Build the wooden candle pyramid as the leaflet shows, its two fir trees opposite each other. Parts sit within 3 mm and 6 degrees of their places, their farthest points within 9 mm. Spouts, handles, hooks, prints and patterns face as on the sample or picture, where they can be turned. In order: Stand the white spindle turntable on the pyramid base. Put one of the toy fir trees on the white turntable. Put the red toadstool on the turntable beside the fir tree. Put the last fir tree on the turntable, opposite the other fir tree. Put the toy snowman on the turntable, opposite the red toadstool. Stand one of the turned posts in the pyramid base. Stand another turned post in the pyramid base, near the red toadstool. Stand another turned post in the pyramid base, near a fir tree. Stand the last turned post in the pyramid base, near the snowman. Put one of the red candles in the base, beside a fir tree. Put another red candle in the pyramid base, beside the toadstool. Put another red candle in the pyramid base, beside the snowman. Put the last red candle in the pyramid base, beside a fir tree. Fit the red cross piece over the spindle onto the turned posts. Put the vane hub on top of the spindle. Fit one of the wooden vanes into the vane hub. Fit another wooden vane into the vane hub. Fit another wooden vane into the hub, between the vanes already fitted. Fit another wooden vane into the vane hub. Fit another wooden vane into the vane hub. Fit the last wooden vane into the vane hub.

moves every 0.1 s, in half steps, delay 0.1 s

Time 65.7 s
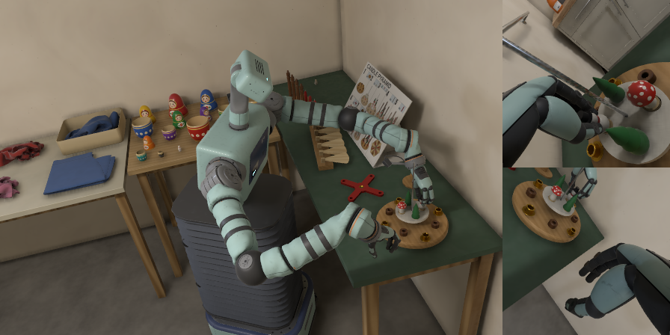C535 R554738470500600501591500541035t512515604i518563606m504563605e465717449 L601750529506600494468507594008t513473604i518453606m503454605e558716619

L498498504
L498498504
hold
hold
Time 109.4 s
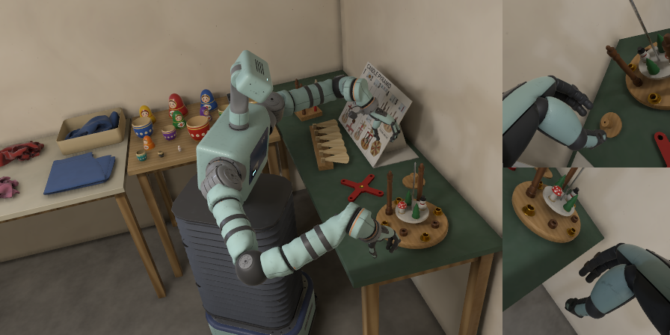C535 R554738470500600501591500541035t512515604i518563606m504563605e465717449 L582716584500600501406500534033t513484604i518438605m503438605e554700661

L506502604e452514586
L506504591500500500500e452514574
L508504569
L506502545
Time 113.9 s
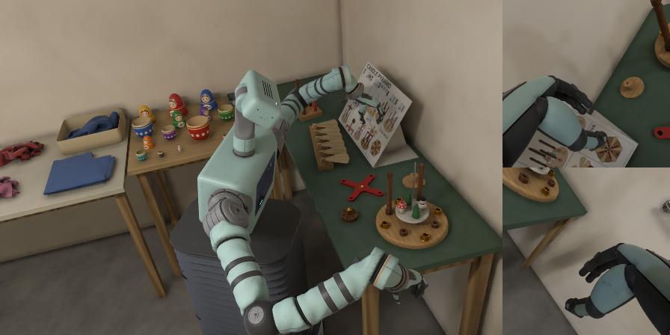C535 R560738431500600501591500542035t512515604i518563606m504563605e472718408 L574715614500600499401500511038t513486604i518435605m504435605e509715664

L459494601504482502500
L459494601501482502500e447534505
L459496601501482502500e452532501
L458496600501484502500e456524500
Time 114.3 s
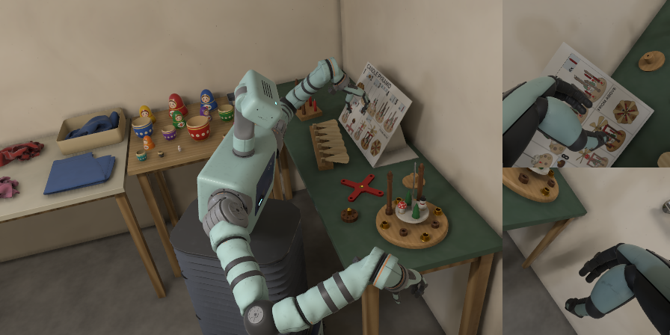C535 R560738431500600500591500542035t512515604i518563606m504563605e472717409 L565714636500600500400500498038t513486604i518435605m504435605e496722665

L457496598501484502500e459522500
L457496598501484502500e460520499
L455498600501484502500e460510499
L454498601500484503500
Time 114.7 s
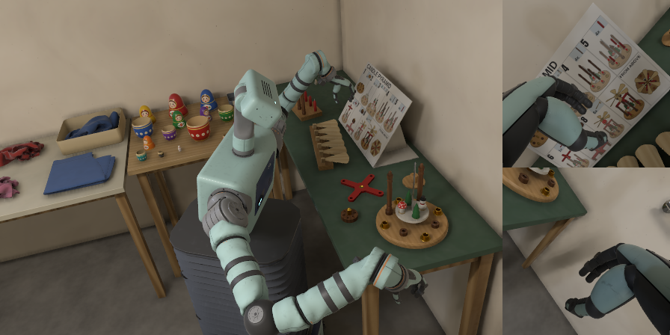C535 R560738431500600500591500542035t512515604i518563606m504563605e472717409 L556714658500600500401500487038t513486604i518435605m504435605e487726665

L452500599500484503500e460498502
L452500599501484502500
L452500599501484502500
L453500596501484502500e477494501
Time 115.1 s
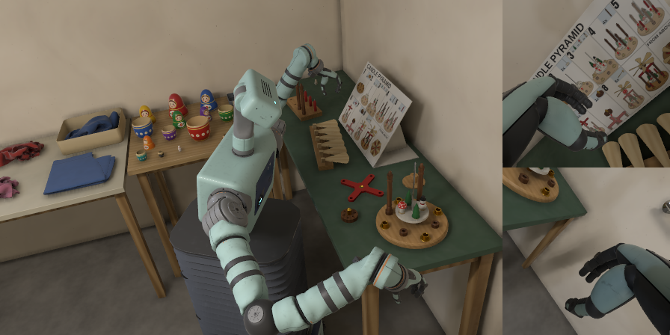C535 R560738431500600500591500542035t512515604i518563606m504563605e472717409 L546713679499600499403499476038t513486604i518435605m504435605e480726665

L451502598501484502500
L451502598501484502500
L451506598501482502500e497492503
L451506598501482502500
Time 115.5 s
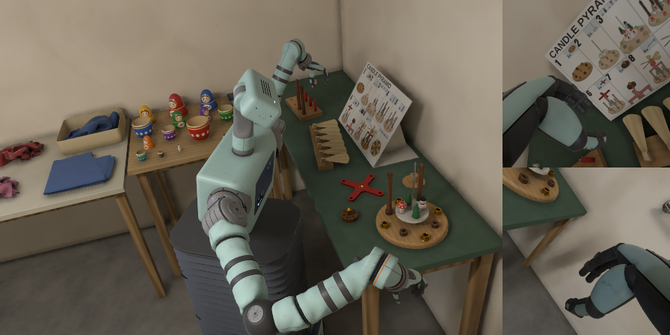C535 R560738431500600500591500542035t512515604i518563606m504563605e472717409 L536713700498600499406498465038t513486604i518435605m504435605e477723666

L450506596501480502500
L450510596501480502500
L452516589501482502500
L456522578501486502500
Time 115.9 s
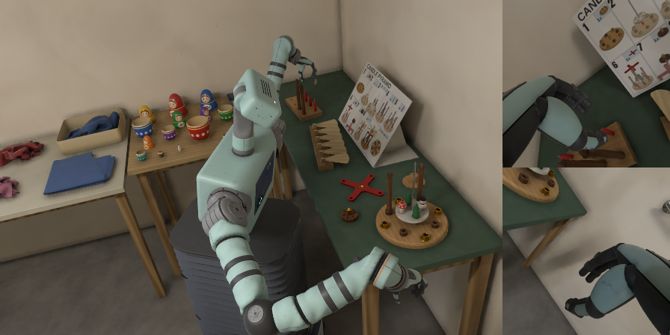C535 R560738431500600500591500542035t512515604i518563606m504563605e472717409 L526715722498600499412498453038t513486604i518435605m504435605e481719667

L466524559501490502500
L478522536
L487514516
hold
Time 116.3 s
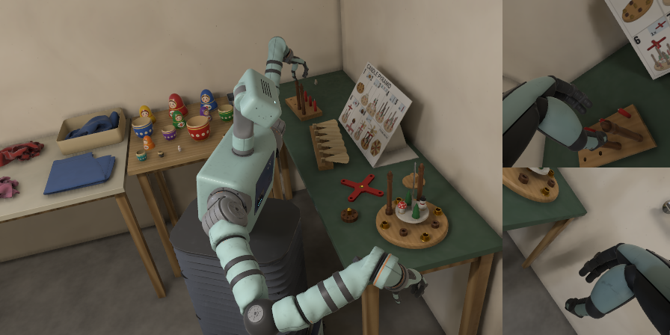C535 R560738431500600500591500542035t512515604i518563606m504563605e472717409 L521719732498600499415498448038t513486604i518435605m504435605e482717668

hold
hold
hold
hold
L496500495
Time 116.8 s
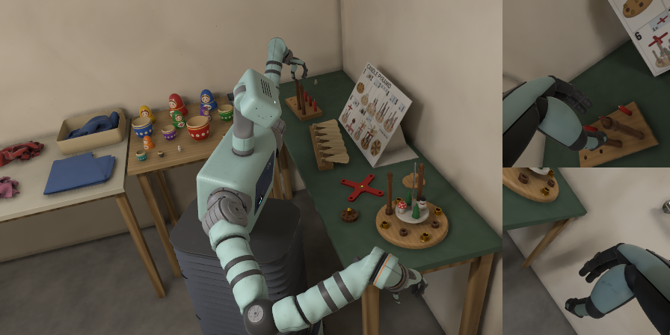C535 R560738431500600500591500542035t512515604i518563606m504563605e472717409 L520720733498600499415498448038t513486604i518435605m504435605e482717668

hold
hold
hold
L501510502
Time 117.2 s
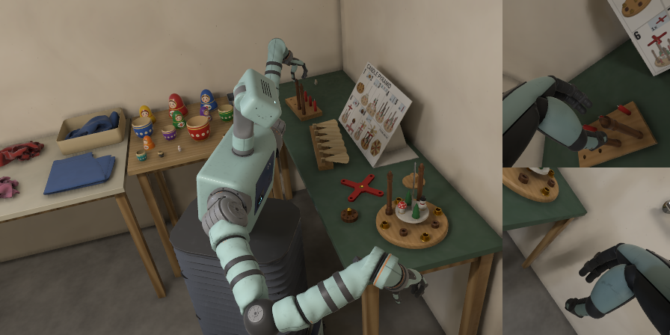C535 R560738431500600500591500542035t512515604i518563606m504563605e472717409 L520720732498600499415497447038t513486604i518435605m504435605e482718667

L504526505
L503548503e509534492
L500566500e506550485
L499572498e502552483
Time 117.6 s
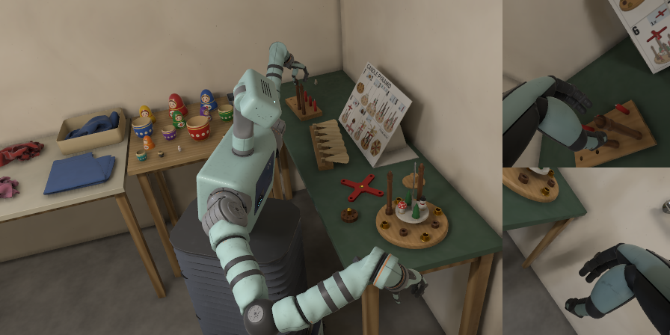C535 R560738431500600500591500542035t512515604i518563606m504563605e472717409 L521729733498600499415497448038t513486604i518435605m504435605e483725665

L497568497t500497500i500502500m500503500
L497554497t500498500i500501500m500501500
L497536500t500494500i500503500m500502500
L497516500t500498500i500503500m500503500
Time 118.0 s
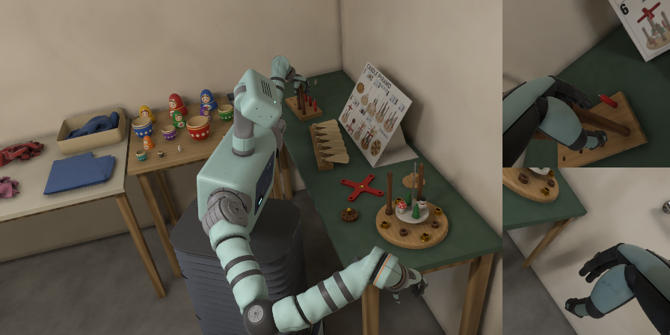C535 R560738431500600500591500542035t512515604i518563606m504563605e472717409 L521743733498600499415497448035t513484604i518436605m504437605e482733662

Lt500497500i500502500m500502500
Lt500501500
Lt500498500
Lt500494499i500504500m500502500
Lt500496500m500505500
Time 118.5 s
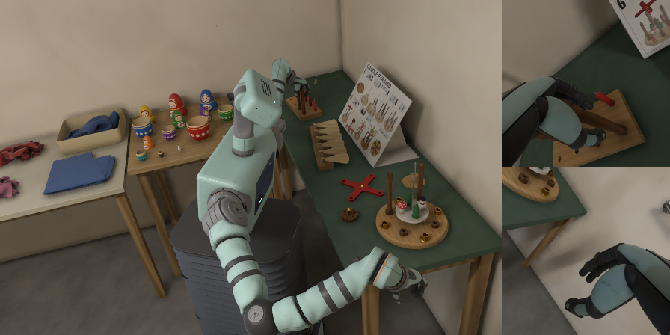C535 R560738431500600500591500542035t512515604i518563606m504563605e472717409 L521744733498600499415497448028t513480604i518439605m504439605e482733662

Lt500497500
Lt500498500i500504500m500505500
Lt500497500m500505500
Li500503500m500505500
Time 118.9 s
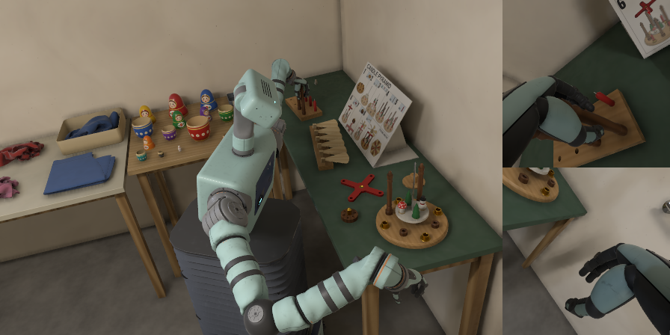C535 R560738431500600500591500542035t512515604i518563606m504563605e472717409 L521744733498600499415497447020t513477604i518444605m504444605e482733662

Lt500497500i500504500m500505500
Lm500505500
Lt500502500i500504500m499500500
Lt500499500i500499500m500501500
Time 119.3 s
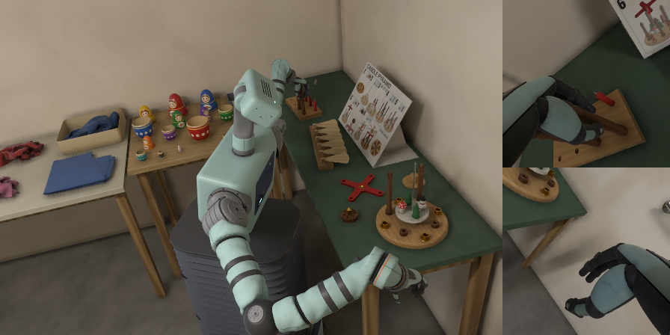C535 R560738431500600500591500542035t512515604i518563606m504563605e472717409 L521744733498600499415497448015t513475604i518448605m503449606e482733662

Lt500493498i500502499m500502499
Lt501488497i500505498m500504498
Lt500491498i500505499
hold
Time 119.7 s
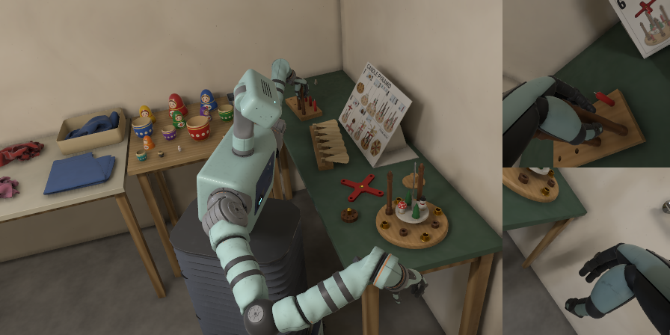C535 R560738431500600500591500542035t512515604i518563606m504563605e472717409 L521744733498600499415497448012t513473604i518448605m503450605e482733662

hold
Li499505498
hold
hold
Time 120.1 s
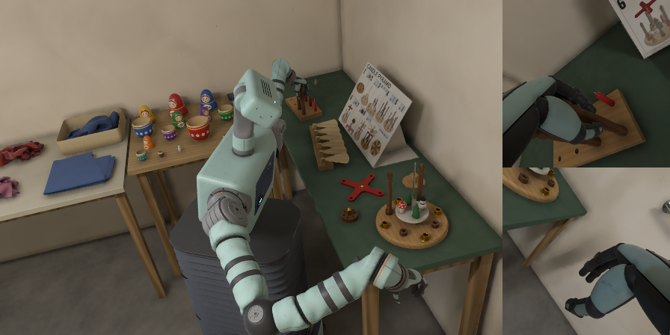C535 R560738431500600500591500542035t512515604i518563606m504563605e472717409 L521744733498600499415497447012t513473604i518448605m503450605e482733662

L497486500
L497474497
L499466493
L503460485500502500500
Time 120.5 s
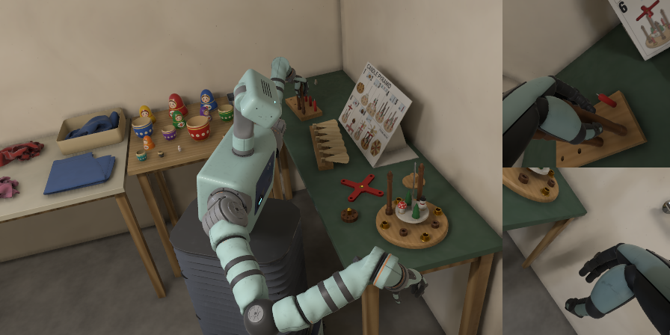C535 R560738431500600500591500542035t512515604i518563606m504563605e472717409 L521740732498600499415497448012t513473604i517448605m503450605e482731663

L508456470500506500500
L514454452499510498500
L519450438499514498500
L519448432500518500500t501490497i500506498
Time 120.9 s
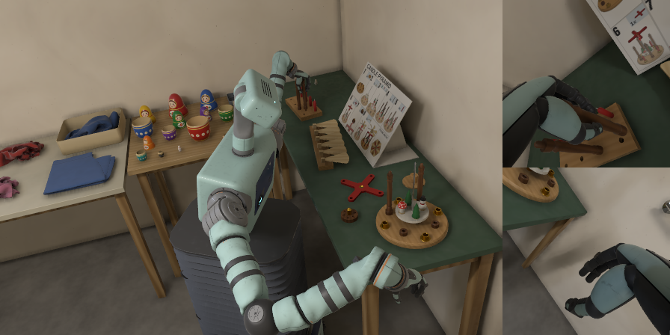C535 R560738431500600500591500542035t512515604i518563606m504563605e472717409 L525731723498600499411498454012t513473604i517448605m503450605e481731663

L518454433498518501500t501489496i500507498m501504499e487492503
L514462442497514500500t501488496
L511468454499512498500
L507474465499510498500i499508498
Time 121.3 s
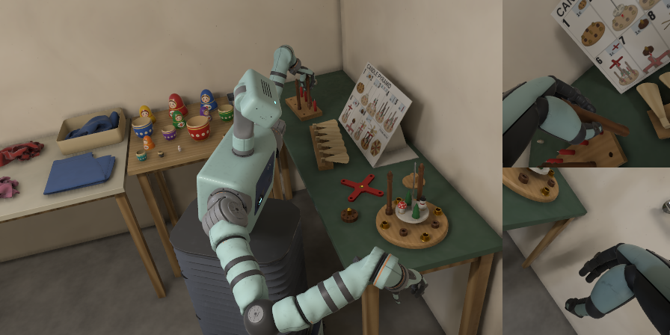C535 R560738431500600500591500542035t512515604i518563606m504563605e472717409 L528723711497600500407497464012t513473604i518448605m504450605e477729664

L505486481
Lt500491497i499507498
L499496498t500493498i500505498m500503498
hold
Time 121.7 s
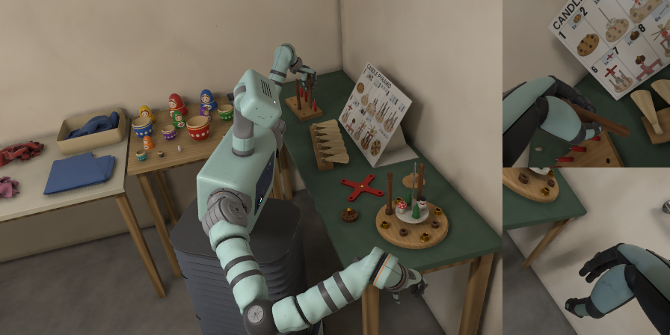C535 R560738431500600500591500542035t512515604i518563606m504563605e472717409 L529721708497600500406497466012t513473604i517448605m504450605e476728664

L499496498m500503499
L515488487500504500500
L557468456500512500500e530482508
L602442407499522498500e556466514
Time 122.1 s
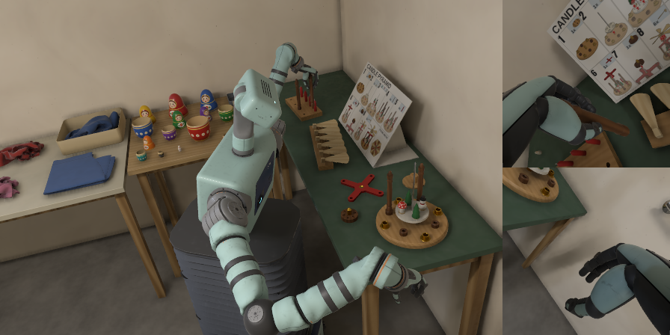C535 R560738431500600500591500542035t512515604i518563606m504563605e472717409 L535718704497600500405497470012t513473604i518448605m503450605e478726665

L634416355499532498500e575444515
L638398303500540500500t501491497i499506498m500504498e593426511
L615386254499546498500t501489497i499507498e609412500
L569388211497552500500i499508498e613402489
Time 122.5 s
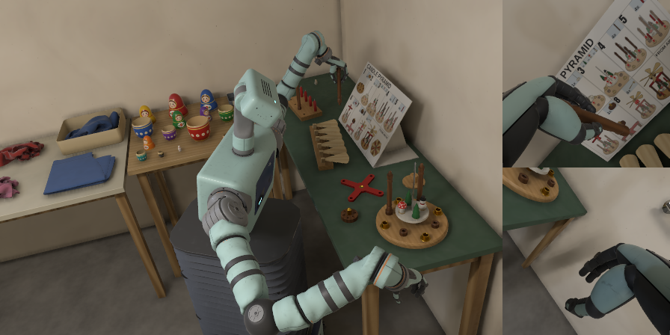C535 R561738431499600500591500542035t512515604i518563606m504563605e472717409 L561701671497600501400497493012t513473604i518448605m503450605e492716667

L511410213497548500500e603406474
L462448261496536498500e579434470
L438478322496524498500e553458477
L435498378497516500500e539468478
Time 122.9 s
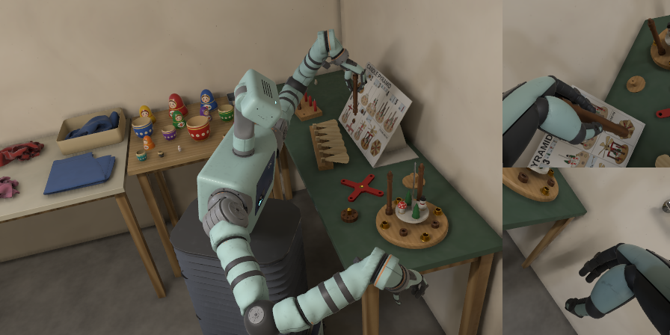C535 R560738430500600500591500542035t512515604i518563606m504563605e472717409 L561686611497600502403497525012t513473604i517448605m503450605e515694662

L445508418e527482485
L463508453496504501500e514490491
L482502481e506500498
L492498496t501490497i500507498
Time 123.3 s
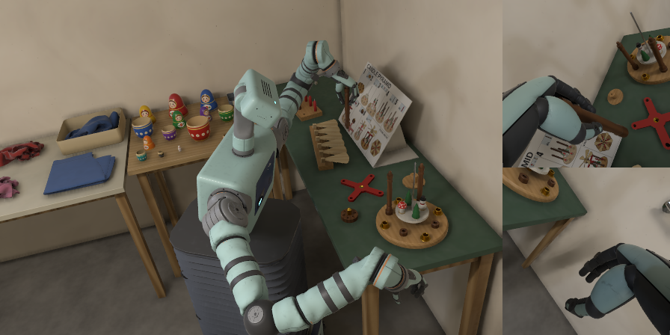C535 R560738431500600500591500542035t512515604i518563606m504563605e472717409 L553688599497600501404497529012t513473604i517448605m503450605e518691660

Lt500493498i500505498m501502499
hold
hold
Lm500503499
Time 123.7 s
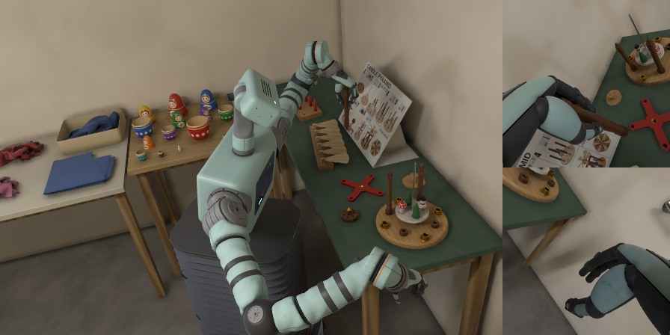C535 R560738431500600500591500542035t512515604i518563606m504563605e472717409 L553688599497600501404497529012t513473604i518448605m504450605e518691660

hold
L497496503
hold
hold
L504498492
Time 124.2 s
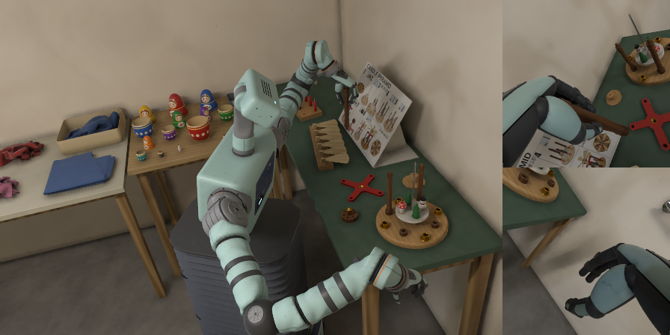C535 R560738431500600500591500542035t512515604i518563606m504563605e472717409 L553688599497600501404497529012t513473604i518448605m503450605e518692660

L511500478
L515502464
L517506455
L515506456t501491497i499506498
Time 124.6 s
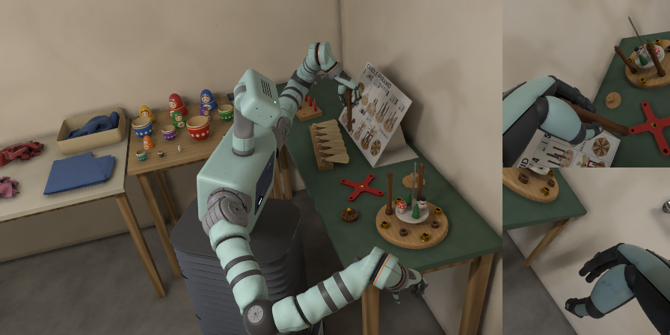C535 R560738431500600500591500542035t512515604i518563606m504563605e472717409 L556689593497600501404496529012t513473604i518448605m503450605e519685658

L512506464t501489497i499507498m500504499
L505502481499502498500m500504498
hold
Lt500493498i500506499m501503499
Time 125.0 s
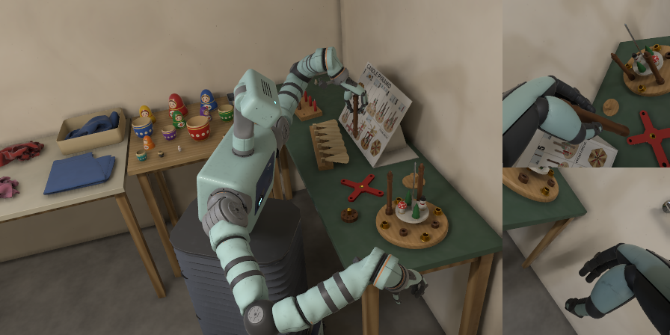C535 R560738430500600500591500542035t512515604i518563606m504563605e472717409 L559690587497600501404497529012t513473604i517448605m503450605e519680657

hold
Li500506498
Le507504496
Le518512493
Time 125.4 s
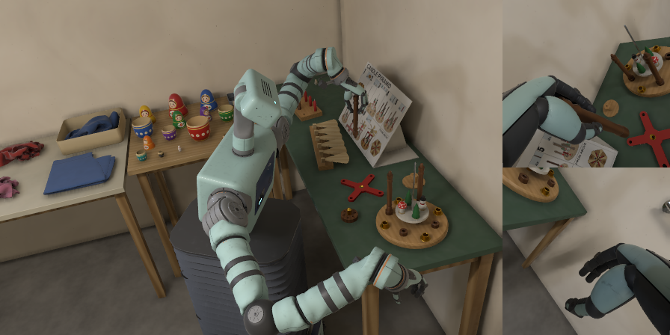C535 R560738431500600500591500542035t512515604i518563606m504563605e472717409 L559690587497600501405497530012t513473604i518448605m504450606e520681657

Le526520491
Le532524489
Le535526486
Le538530484
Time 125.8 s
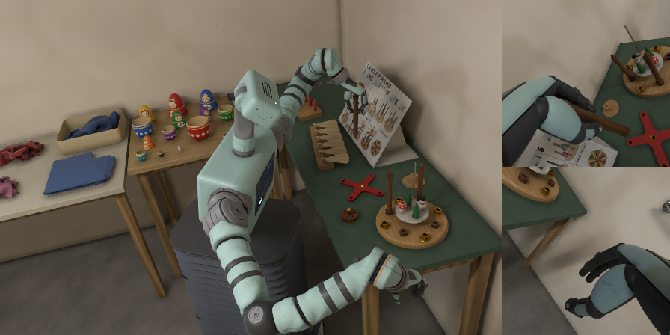C535 R560738431500600500591500542035t512515604i518563606m504563605e472717409 L559690587497600501405497530012t513473604i518448605m504450606e524685655

Le531524484
L497498500
hold
hold
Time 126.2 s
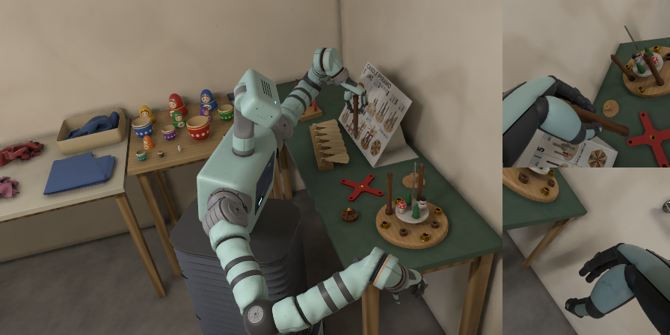C535 R560738431500600500591500542035t512515604i518563606m504563605e472717409 L559690587497600501405497530012t513473604i518448605m504450606e530689653

L500502484
L503508466e502472493
L508514447e516466482
L512520433t501490497e547486463
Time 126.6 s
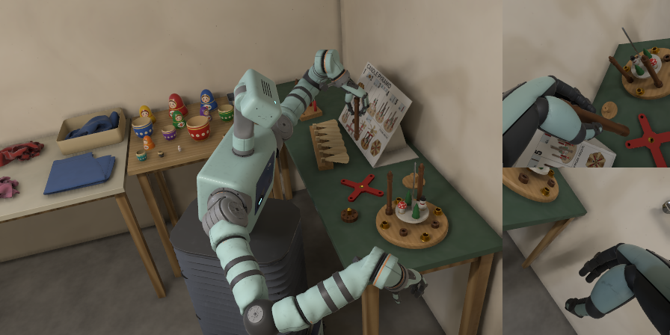C535 R560738431500600500591500542035t512515604i518563606m504563605e472717409 L560692582497600501405497530012t513473604i518448605m504450606e531684651

L512524420499502498500t501489497i500507498m500504498e574502439
L510530411t501488496e582510424
L510530409e579512416
L508532410499502498500e570518416
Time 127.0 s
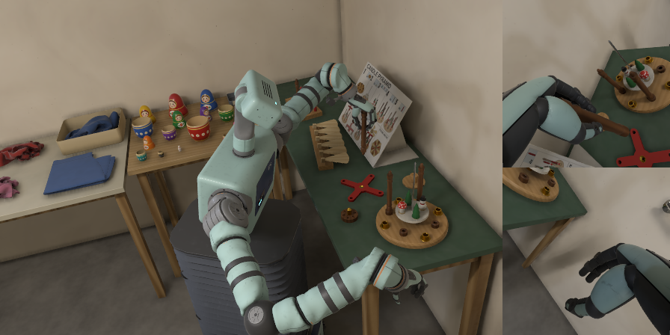C535 R560738431500600500591500542035t512515604i518563606m504563605e472717408 L562697566497600502405496530012t513473604i518448605m504450605e543684641

L507534411i499508497e562522412
L508534410e554522411
L511538410e546530412
L514540413499502498500e539540413
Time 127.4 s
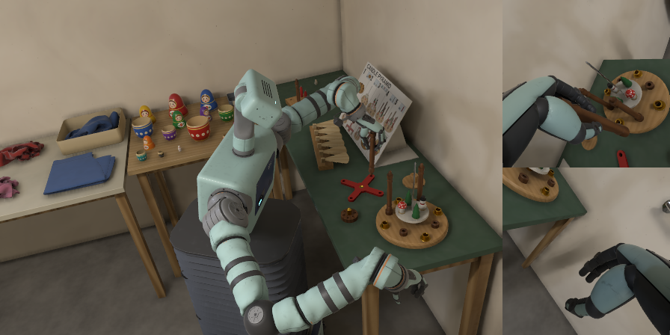C535 R560738430500600500591500542035t512515604i518563606m504563605e472717409 L565706544497600502405497531011t513473604i518448605m504450605e559688617

L518542418e532552419
L523546421497502500500
L528552430497502500500
L534556441499502498500
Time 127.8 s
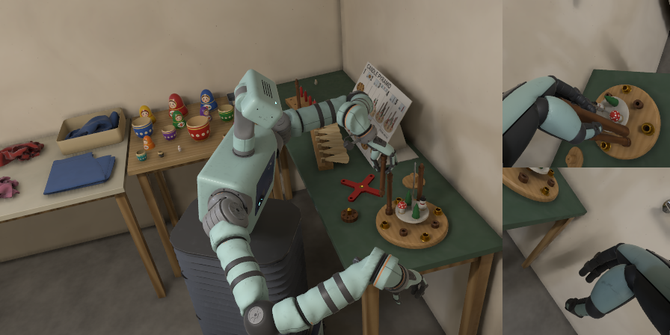C535 R560738430500600500591500542035t512515604i518563606m504563605e472717408 L569715528497600502405496532011t513473604i518448605m504450605e563696604

L536556452
L535554463e494580461
L529548473
L522540479
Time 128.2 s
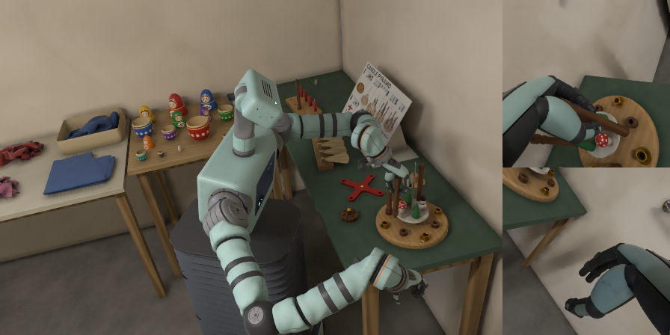C535 R560738430500600500591500542035t512515604i518563606m504563605e472717408 L578729516497600502406496533011t513473604i518448605m504450605e563713592

L513528487
L506518492
L503508497t501493498i499505499m500503499
hold
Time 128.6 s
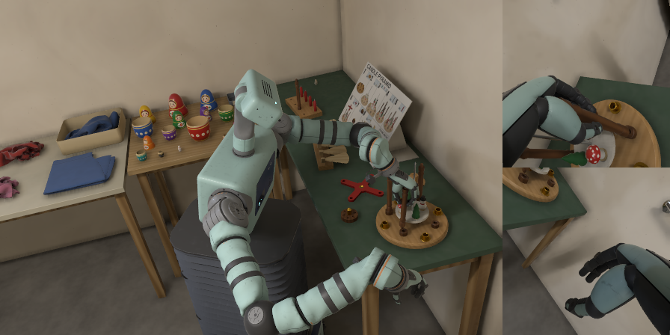C535 R560738430500600501591500542035t512515604i518563606m504563605e471717408 L581735513497600502406497533011t513473604i518448605m504450605e562718590

hold
Lt501493498
hold
hold
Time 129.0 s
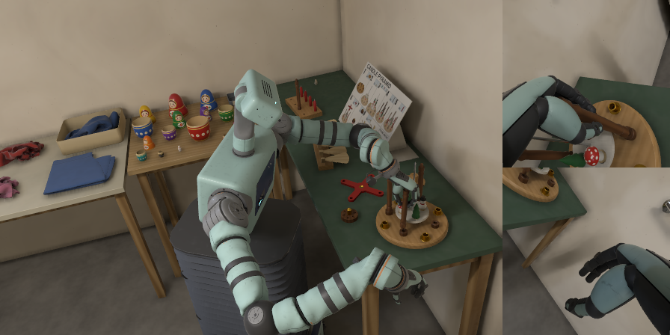C535 R560738430500600501591500542035t512515604i518563606m504563605e472717408 L581735513497600501406497533012t514473604i518447605m503450605e562718590

L500496503
hold
hold
L498496504
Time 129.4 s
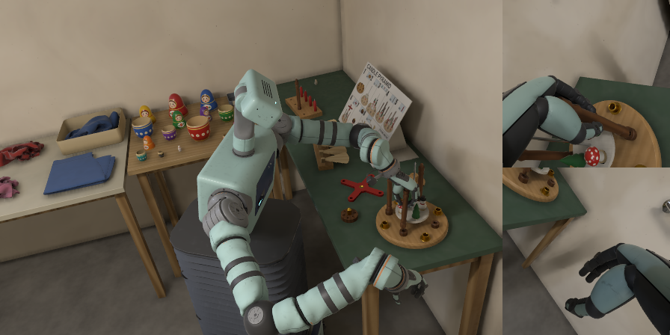C535 R560738430500600501591500542035t512515604i518563606m504563605e472717408 L581735513497600501406497533012t514473604i518447605m503450605e562718590

hold
hold
L497498503499502496500
L495500504498502494500
L495502504499500493500
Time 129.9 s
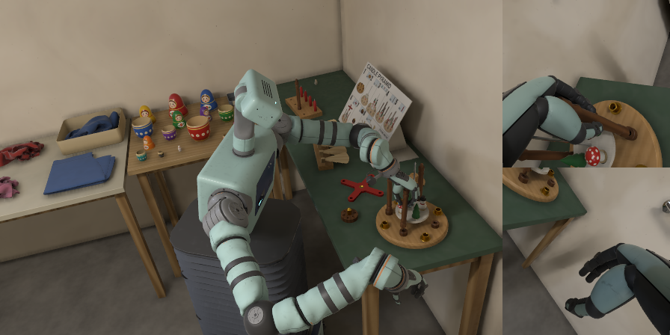C535 R560738430500600501591500542035t512515604i518563606m504563605e472717408 L581735513499600501406499533012t514473604i518447605m503450605e562719591

L497502503
L497502503499500496500
L497504503
L498508504500500500500
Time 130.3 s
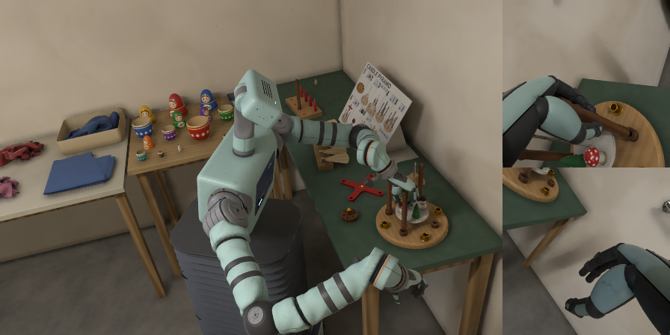C535 R560738430500600501591500542035t512515604i518563606m504563605e472717408 L581736513502600501406502533012t514473604i518447605m503450605e562720591

L500510503
hold
Lt499492498i500507498
Lt499490497i500508497
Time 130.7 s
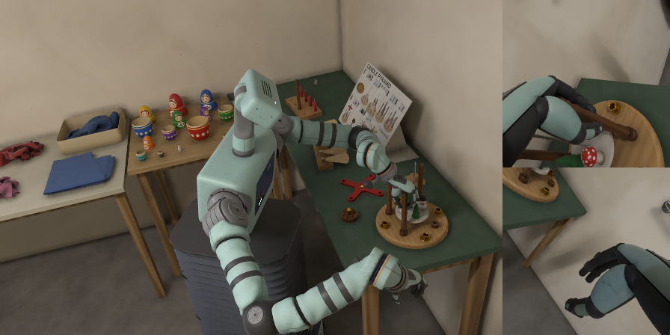C535 R560738430500600501591500542035t512515604i518563606m504563605e472717409 L581738514503600501406502533012t514473604i518448605m503450605e562721591

Lt500489497m500503499
L497502503
L497510503
L498518501
